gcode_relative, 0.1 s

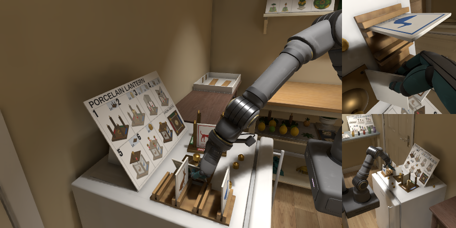R 489 244 62, 55 -41 -73, 7 89 -45, 1, tips 12 32 104, 18 45 105, 3 45 105. Base. Camera 344 728 459, 39 -83 -40, -91 -41 -3

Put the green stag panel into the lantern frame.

G91 G1 X0.5 Y-0.7 Z3.7 A0.0 B0.0 C0.0 S0.5
